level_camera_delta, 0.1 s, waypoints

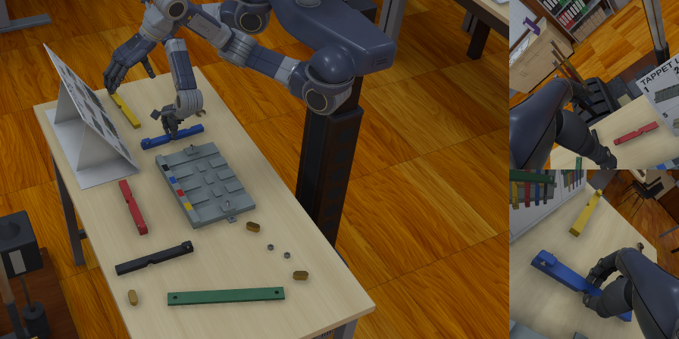R -199 1419 1641, 0 100 0, -50 0 87, 16, tips 15 32 125, 24 63 126, 6 64 125, -10 40 66, -21 39 60. L -269 1026 1390, 0 100 0, 89 0 46, 96, tips 15 12 123, 21 -106 124, 4 -106 125, -13 -107 122, -28 -104 102. Base. Camera 2307, 4 69 72, 100 -5 0

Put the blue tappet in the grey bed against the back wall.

R500500501500500500517t500490500i500508500m500507500r500500499l500500500 L500500500500500500500 B500500500
